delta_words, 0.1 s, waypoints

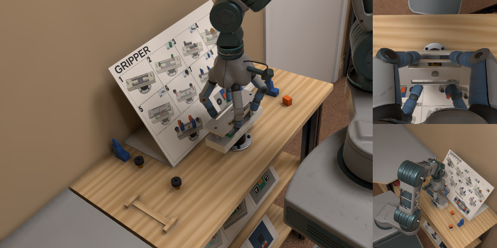R 35 607 770, -2 100 1, -100 -2 -9, 82, tips 0 -50 157, 51 0 157, 0 51 158, -51 0 157. Base. Camera 722, -9 64 77, 99 14 0

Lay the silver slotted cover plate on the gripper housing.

R down 2 cw 1 close 15t500519496i470500491m500469491r531500491 B500500500
